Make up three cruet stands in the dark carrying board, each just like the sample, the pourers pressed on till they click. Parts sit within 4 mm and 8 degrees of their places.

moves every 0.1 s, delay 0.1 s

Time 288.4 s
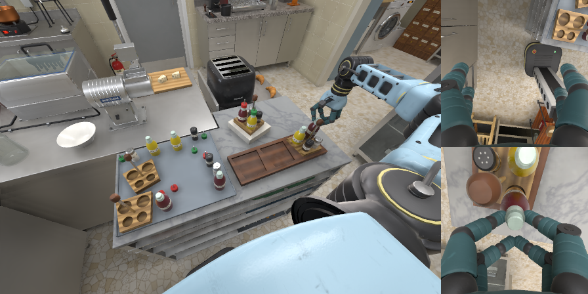C553 R608622380500600500446500584017t519484630i519517630m481505626r481495626e606556305 L384567256500600500587500549111t519566631i519434631m481434631r481566631e395519180 E470552

hold
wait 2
R499498498
hold
hold
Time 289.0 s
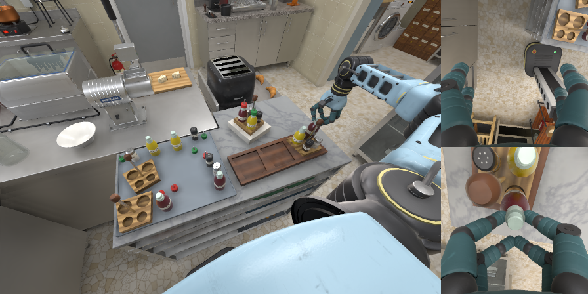C553 R608622380500600500446500584017t519484630i519517630m481505626r481495626e606556304 L384567256500600500587500549111t519566631i519434631m481434631r481566631e395519180 E470552

R499498499
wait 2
R499499498
R499502498
R498504498
R499506499
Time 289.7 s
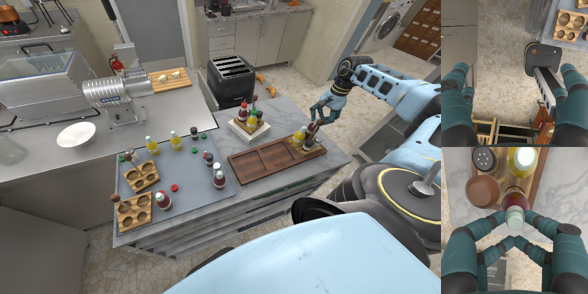C553 R608622380500600500446500584017t519484630i519517630m481505626r481495626e606556304 L384567256500600500587500549111t519566631i519434631m481434631r481566631e395519180 E470552

R499506499
R500506499
R500506498
R500506498
